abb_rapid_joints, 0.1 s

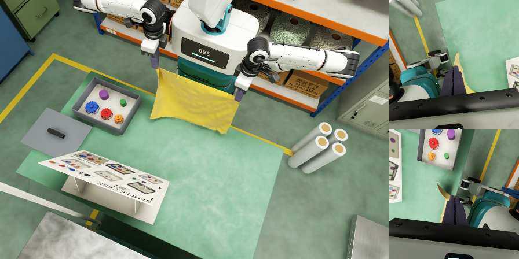R joints 129 44 -79 121 -46 106 -10, 270 -160 310, 2 -1 -100, -99 -11 -2, 1. L joints 156 49 -110 123 140 -97 152, 269 196 310, 2 1 -100, 99 -11 2, 2. Torso joints 301. Base. Camera 858 182 1171, -41 -9 -91, -39 92 8
T_ROB_R: MoveAbsJ [128.8,43.7,-78.9,121.0,-46.2,105.7,-10.4], vmax, fine, tool0;
T_ROB_R: g_MoveTo 1.3;
T_ROB_L: MoveAbsJ [156.1,49.3,-109.9,122.8,140.1,-96.6,152.4], vmax, fine, tool0;
T_ROB_L: g_MoveTo 1.7;
Set_torso [301.1];
Set_base [0.0,0.0,0.0];

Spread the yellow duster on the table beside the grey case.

T_ROB_R: MoveAbsJ [127.9,44.8,-81.0,123.3,-39.2,103.8,-5.5], vmax, fine, tool0;
T_ROB_R: g_MoveTo 0.4;
T_ROB_L: MoveAbsJ [155.6,49.6,-112.2,125.0,146.4,-97.3,155.8], vmax, fine, tool0;
T_ROB_L: g_MoveTo 0.2;
Set_base [0.0,0.1,0.0];
